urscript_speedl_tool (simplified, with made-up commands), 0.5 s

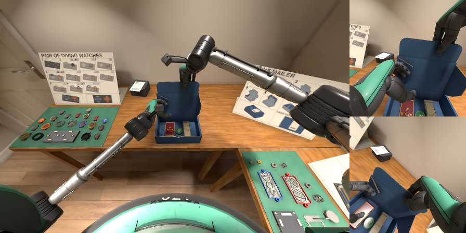R 42 319 465, -2 100 2, -17 -3 98, 0, tips 16 41 123, 19 54 125, 5 52 125, -12 50 122, -27 49 109. L -40 412 408, 61 65 45, 39 25 -89, 49, tips 15 -14 124, 21 -77 125, 3 -78 125, -12 -80 122, -28 -81 109. Base. Head 0 48. Camera 1449, 0 75 66, 100 0 0

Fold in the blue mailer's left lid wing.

right: speedl(in_tool([0.000, 0.000, 0.000, 0.00, 0.00, 0.00]), a=5)
right: rq_move(255)
right: set_thumb([0.000, 0.000, 0.000])
right: set_index([0.000, 0.000, 0.000])
right: set_middle([0.000, 0.000, 0.000])
right: set_ring([0.000, 0.000, 0.000])
right: set_little([0.000, 0.000, 0.000])
left: speedl(in_tool([-0.015, 0.028, -0.029, -0.12, 0.03, 0.03]), a=5)
left: rq_move(120)
left: set_thumb([0.000, 0.000, 0.000])
left: set_index([-0.002, -0.003, 0.000])
left: set_middle([0.000, 0.000, 0.000])
left: set_ring([0.000, 0.000, 0.000])
left: set_little([0.000, 0.000, 0.000])
set_base([0.000, 0.000, -0.002])
set_head([0.00, 0.00])
